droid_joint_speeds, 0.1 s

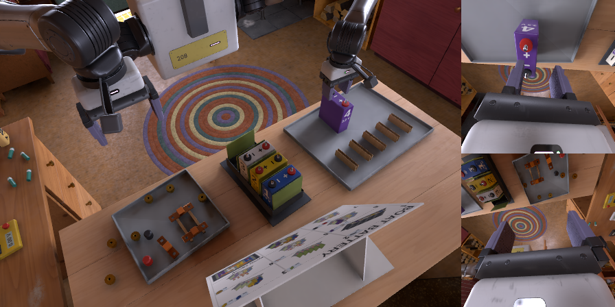R joints 142 39 -124 80 -53 99 -148, 526 -303 426, 0 0 -100, 0 -100 0, 94. L joints 114 55 -114 117 -79 80 53, 460 265 161, 0 0 -100, -10 -100 0, 47. Torso joints 479. Base. Camera 954 -294 799, -57 23 -79, 48 87 -10

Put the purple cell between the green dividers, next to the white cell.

[0.00, -0.01, 0.00, -0.01, 0.00, 0.00, 0.00, 0.00, -0.02, 0.17, -0.02, -0.02, -0.04, 0.01, 0.16, 0.50, -0.003, 0.000, 0.000, 0.00]
